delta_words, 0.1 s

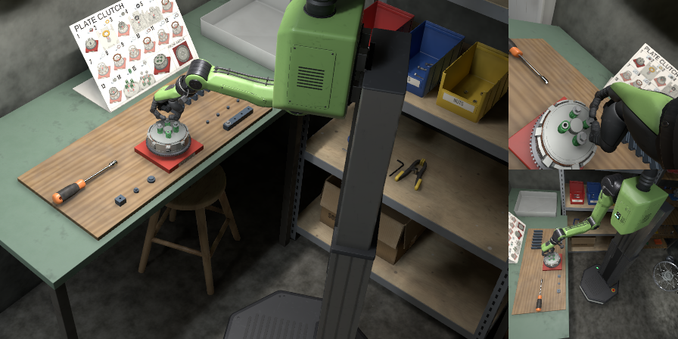R -210 1354 1636, 0 100 0, -88 0 47, 0, tips 13 37 107, 24 54 109, 7 44 70, -10 41 62. Base. Camera 2317, 3 69 73, 100 -4 0

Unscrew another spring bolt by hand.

R right 1 down 1 tipaway 0t495498499i504502499m500500499r500500499 B500500500
